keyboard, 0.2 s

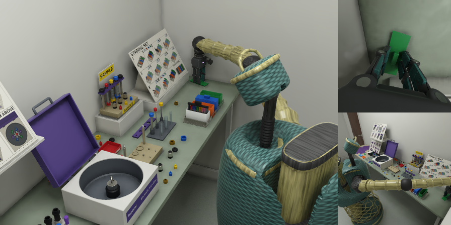R 160 1093 2209, 0 100 -1, -66 0 -75, 31. Base. Camera 1922, -1 52 86, 100 2 0

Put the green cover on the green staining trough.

> f1 w1 x15
